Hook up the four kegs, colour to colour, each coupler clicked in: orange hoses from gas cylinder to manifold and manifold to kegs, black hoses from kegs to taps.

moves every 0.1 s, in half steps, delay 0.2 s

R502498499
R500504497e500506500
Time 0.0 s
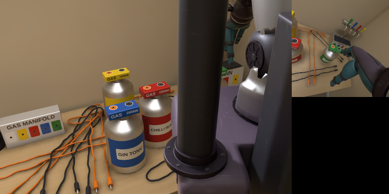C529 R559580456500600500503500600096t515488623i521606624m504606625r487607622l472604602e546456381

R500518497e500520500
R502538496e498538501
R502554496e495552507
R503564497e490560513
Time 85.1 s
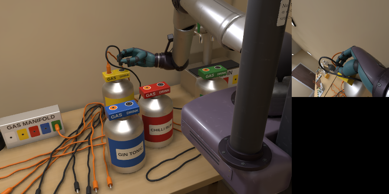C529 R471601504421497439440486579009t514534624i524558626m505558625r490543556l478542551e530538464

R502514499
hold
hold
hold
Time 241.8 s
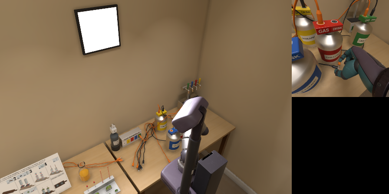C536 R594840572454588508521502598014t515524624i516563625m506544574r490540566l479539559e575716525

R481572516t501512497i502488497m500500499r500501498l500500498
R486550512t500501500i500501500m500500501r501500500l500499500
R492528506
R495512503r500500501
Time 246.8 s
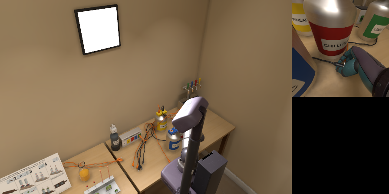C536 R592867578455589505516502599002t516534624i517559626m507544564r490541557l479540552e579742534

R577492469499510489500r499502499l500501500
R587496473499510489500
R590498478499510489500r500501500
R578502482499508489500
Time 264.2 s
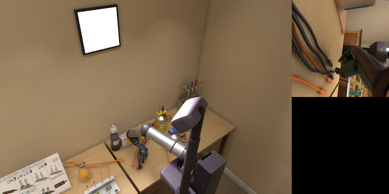C536 R491859521498571429600497494011t515528625i515565626m506543575r490540566l478539560e500757507

R502502499
R501508497
R501516497500498500500
R500524496
R501528497
R503530496
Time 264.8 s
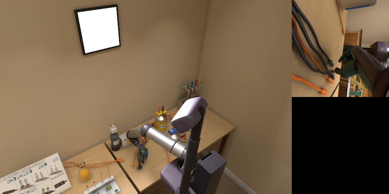C536 R491860521498571429600497494011t515528625i515565626m506543575r490540566l478539560e499759506

R504528498
R504526498
R502522499
R502516499
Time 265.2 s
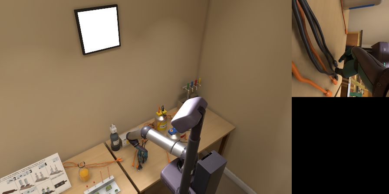C536 R490865521499571429600497495011t515528625i515565626m506543575r490540566l478539560e500764506

R502512499
hold
hold
hold
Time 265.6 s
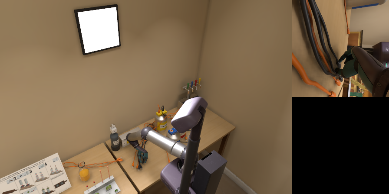C536 R490868521498571429600497495010t514529624i515565626m506543575r490540566l478539560e500767507

Rt502506500i500495500
R503500496
Ri501494500
Rt502506500i501492500
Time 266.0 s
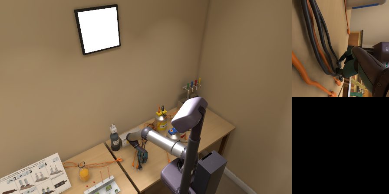C536 R491868521498571429600497495007t513532625i515564626m506543575r490540566l478539560e500767507

Rt502503500i501496499
Rt502512496i502486495m500500498r500500499l501500499
Rt504524491i505474489m500500497r500500497l501500497
Rt505533486i507467485
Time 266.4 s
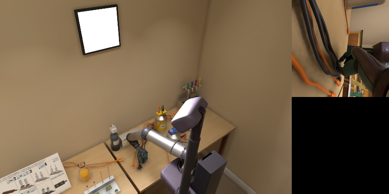C536 R491867521499571429600497495004t514534625i515561627m506544575r490540566l478539560e500767507

Rm500500497r500500497l501500497
Rt505531486m500500497r500500497l501500497
Rm500500497
Rm500500497r500500497l500500498
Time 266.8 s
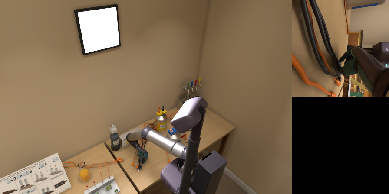C536 R491868521499571429600497495001t514536625i515560626m506544570r490540562l479539556e500767507

Rm500500497r500500497l500500498
hold
R501494502502502504500m500500497r500501497l500501498
R498480505502506508500
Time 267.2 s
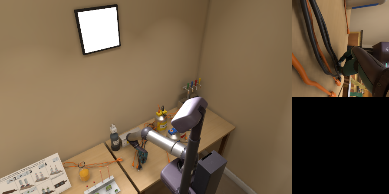C536 R491868521499571429600497495001t514536624i515560626m506544567r490540559l479539554e500767507

R496456513502514512500
R493432522503522519500t504524491i505474489m500500497r500501499l500501499
R491412530503532523500t503515495i503482494l500501499
R488396538506540529500t503518494i504480493m500501498
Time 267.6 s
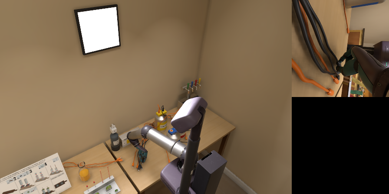C536 R490864522493571430600501490001t514536624i515560626m506544565r490541557l479540552e501763507

R488388542507548530500t503522492i504477491r499501499l500501499
R489388544508554532500t503525491i504474489
R494394546504560534500t505527489i504471487r499501499
R502404548500564538500t506530487i506469485
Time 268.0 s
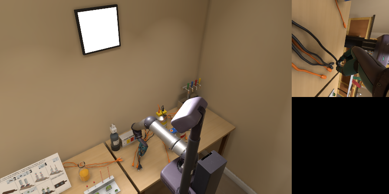C536 R486848528467570437594517469002t513535625i516560627m507545563r490542556l478541551e506745512

R511416551497566542500t506531486i505467484r500501500
R518426552493568544500
R521434550492566545500
R523438549490566546500t505528488i505470486
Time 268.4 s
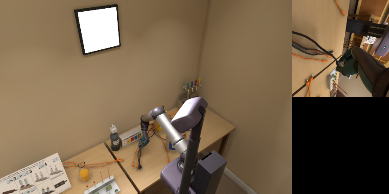C536 R485832537433560456571534439002t513536625i516560626m507545563r490543556l478542551e520727517

R522440547491564548500t506531486i506468484
R519438546493564547500
R515434546490564546500t505524491i504474489
R508426550488564542500t504515495i503483494m500500499r500501499
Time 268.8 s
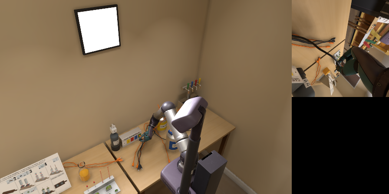C536 R487822546409538483534544417002t513536625i516560626m507545563r490543556l478542551e537719522

R502418551484562542500t504517494i503481493
R495412552479558542500t504520493i504478492
R491408552476552546500t503524491i504476490m500500501
R489404553477546548500t503527489i504473488
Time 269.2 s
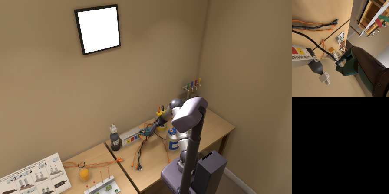C536 R488807556403512519487540409003t515535625i516560627m507545562r490544555l478542550e554713523

R490398550481542550500t503529488i503470486
R493392544486540552500t505532485i506468484
R496384536495540552500
R499380528503542550500
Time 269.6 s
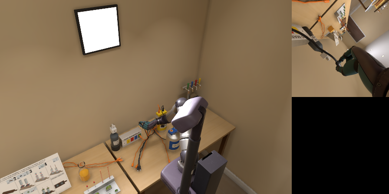C536 R486790566410490543456521413002t515535625i516559626m507545563r490544555l478542550e564712523

R500376522510542546500t504531486
R501372520516542544500e525464474
R502368517520540539500
R503366514521538536500
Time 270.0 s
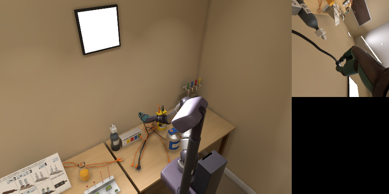C536 R486772571426469559436510424002t514535625i516559626m507545563r490544555l478542550e569709521

R507364510522532534500
R512364505525528530500
R518370500523522527500
R521380493521516523500e506458459
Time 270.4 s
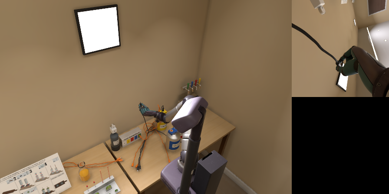C536 R488750574447449567420504440002t514535625i516559626m507545563r490544555l478542550e572702516

R521400489518510518500
R517422489515506512500
R512448492
R508470494505502504500
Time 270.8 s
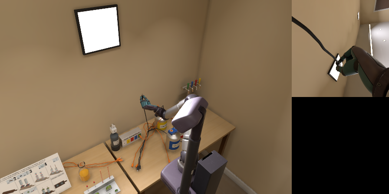C536 R491731573460435565415500447002t514535625i516559626m507545563r490544555l478542550e573695509

hold
hold
hold
hold
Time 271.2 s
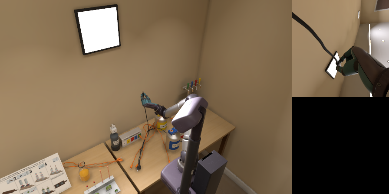C536 R492726573462433564414500448002t514535625i516559626m507545563r490544555l478542550e574693506

hold
R504484498503502501500
R506468499504502503500
R510444497506502503500
R514424497506502503500
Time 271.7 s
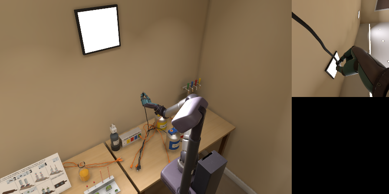C536 R492726573462433563414500449002t514535625i516559626m507545563r490544555l478542550e574693506

R518402495509504504500
R522386495510504506500
R524374494510504506500
R524370494509504504500
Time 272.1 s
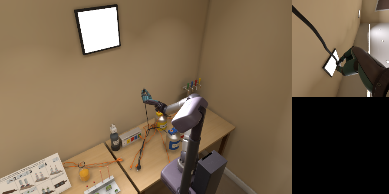C536 R494715573464430561414500450002t514535625i516559626m507545563r490544555l478542550e575688500

R524368494509502504500
R521370493506502503500
R521370493
R520370492503500501500
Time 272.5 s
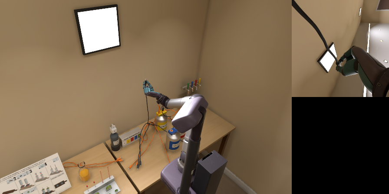C536 R498695572467426558412500452002t514535625i516559626m507545563r490544555l478542550e575681489

R522368491503500501500
R522368491503500501500
R520368492503500501500
R520370490
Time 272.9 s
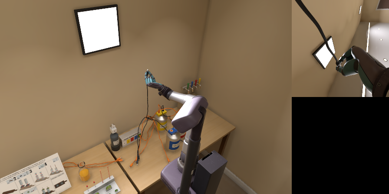C536 R501674571468424557412501452002t514535625i516559626m507545563r490544555l478542550e574676478

R518380491503498501500
R516394492
R514416493
R511436494
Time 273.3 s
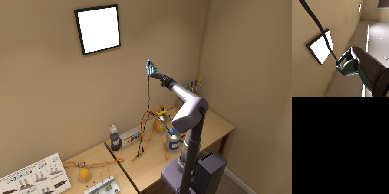C536 R504651570468424556413501451002t514535625i516559626m507545563r490544555l478542550e573673469

R508460494
R504480495
hold
hold
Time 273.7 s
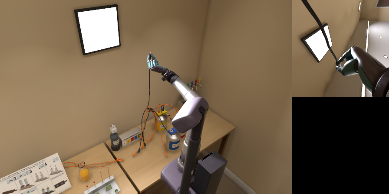C536 R506642570468423555413501451002t514535625i516559626m507545563r490544555l478542550e572673468

hold
hold
R503498496
R504498495
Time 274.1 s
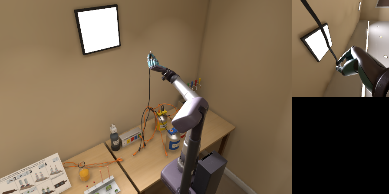C536 R506641569468423555413501451002t514535625i516559626m507545563r490544555l478542550e572673468

hold
hold
hold
hold
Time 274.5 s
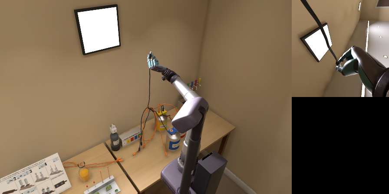C536 R506641569468423555413501451002t514535625i516559626m507545563r490544555l478542550e572673467

hold
hold
hold
hold
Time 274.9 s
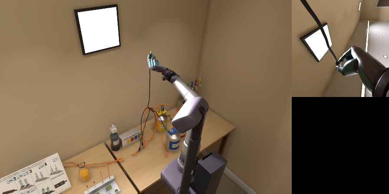C536 R506641569468423555413501451002t514535625i516559626m507545563r490544555l478542550e572673467

hold
hold
hold
hold
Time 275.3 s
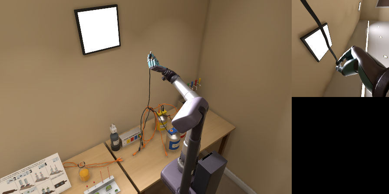C536 R506641569468423555413501451002t514535625i516559626m507545563r490544555l478542550e572673467

hold
hold
hold
hold
hold
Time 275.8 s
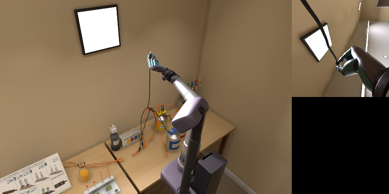C536 R506641569468423555413501451002t514535625i516559626m507545563r490544555l478542550e572673467

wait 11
Rt503531486
hold
hold
hold
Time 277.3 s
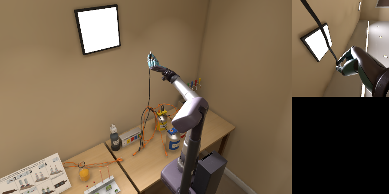C536 R506641569468423555413501451002t514535625i516559626m507545563r490544555l478542550e572673467

hold
hold
hold
hold
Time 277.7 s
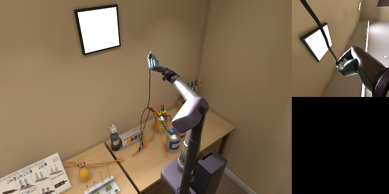C536 R506641569468423555413501451002t513535625i516559626m507545563r490544555l478542550e572673467

hold
hold
hold
hold
hold
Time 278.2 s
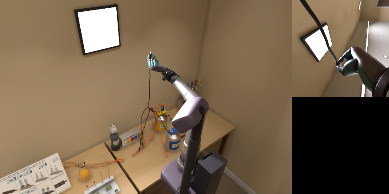C536 R506641569468423555413501451002t513535625i516559626m507545563r490544555l478542550e572673467

hold
hold
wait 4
Rt506531486
hold
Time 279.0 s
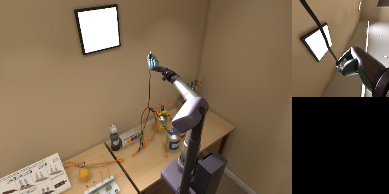C536 R506641569468423555413501451002t513535625i516559626m507545563r490544555l478542550e572673467

hold
hold
hold
hold
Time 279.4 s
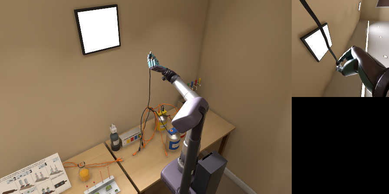C536 R506641569468423555413501451002t513535625i516559626m507545563r490544555l478542550e572673467

hold
hold
hold
hold
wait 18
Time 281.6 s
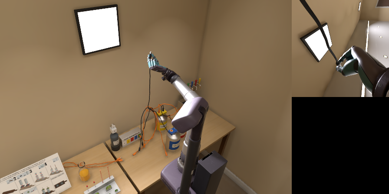C536 R506641569468423555413501451002t513535625i516559626m507545563r490544555l478542550e572673467

hold
Rt506531486i506469485
hold
hold
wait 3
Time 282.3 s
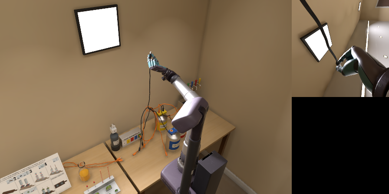C536 R506641569468423555413501451002t514535625i516559626m507545563r490544555l478542550e572673467

hold
hold
hold
hold
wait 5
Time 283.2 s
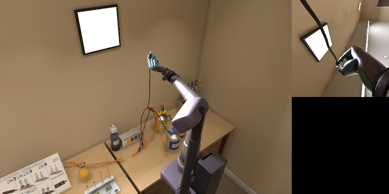C536 R506641569468423555413501451002t514535625i516559626m507545563r490544555l478542550e572673467

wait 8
R503496496
hold
R503494496
hold
R503492496e498494501
Re498492501
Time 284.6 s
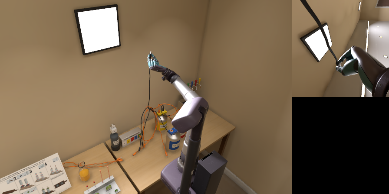C536 R506641569468423555413501451002t514535625i516559626m507545563r490544555l478542550e572673467

R501492497
hold
R502492499
R504492498e498494501
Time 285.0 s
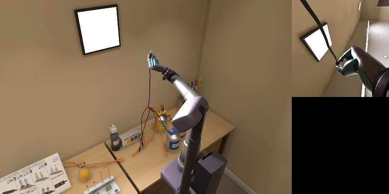C536 R506640569468423555413501451002t515535625i516559626m507545563r490544555l478542550e572672467

R504490498e498492501
R503490496e500490500
Re500492500
R503492496
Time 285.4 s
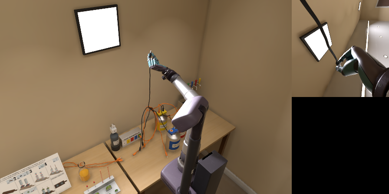C536 R506639569468423555413501451002t515535625i516559626m507545563r490544555l478542550e572671467

R501490497
R501488497e501492502
R502488499e501490502
R504488498e501488502
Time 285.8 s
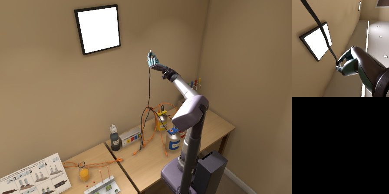C536 R506638569468423555413501451002t515535625i516559626m507545563r490544555l478542550e572670467

R504490498e501490502
R503490496e500492500
R503488496e500490500
R501488497e500490500
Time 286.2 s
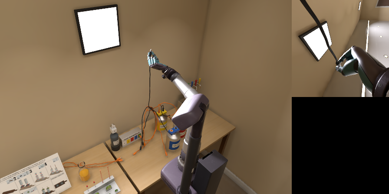C536 R506637569468423555413501451002t515535625i516559626m507545563r490544555l478542550e572668467

R501486497e500490500
R501488497e501490502
R504486498e500490500
R504486498e500490500
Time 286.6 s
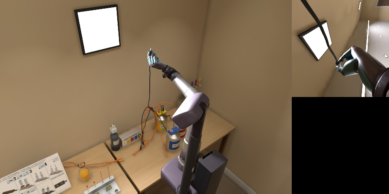C536 R506635569468423555413501451002t515535625i516559626m507545563r490544555l478542550e572667467

R503486496e500488500
R501486497e500488500
R501486497e500488500
R503486496e501488502
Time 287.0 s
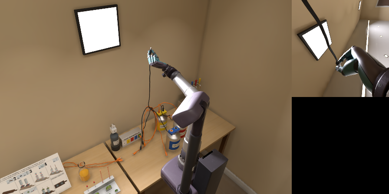C536 R506634569468423555413501451002t515535625i516559626m507545563r490544555l478542550e572665467

R504486498e501488502
R504486498e500488500
R503484496e500488500
R503484496e500488500
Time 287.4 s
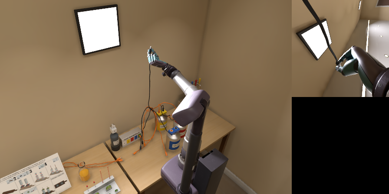C536 R506632569468423555413501451002t515535625i516559626m507545563r490544555l478542550e572663467

R503484496e500486500
R503484496e500486500
R501484497e500486500
R501484497e500486500
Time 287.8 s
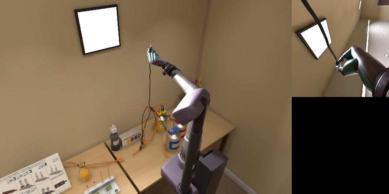C536 R506630569468423555413501451002t515535625i516559626m507545563r490544555l478542550e572661467

R501482497e500486500
R503482496e500486500
R503482496e500486500
R503482496e500486500
